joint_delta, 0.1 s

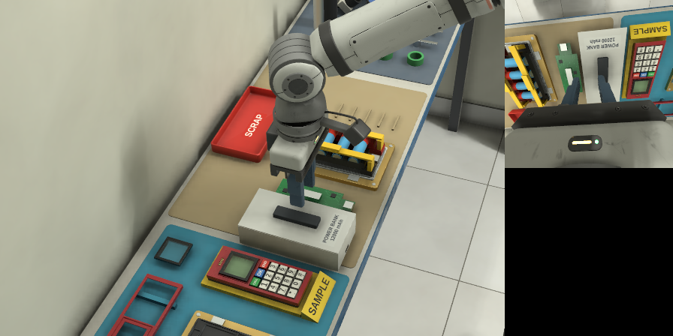R joints -19 33 83 0 64 24, 624 197 79, -1 0 -100, 9 100 0, 33. Torso joints 353. Camera 387 948 896, 28 -66 -70, -95 -32 -7

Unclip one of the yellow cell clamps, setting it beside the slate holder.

R549471539499491452500
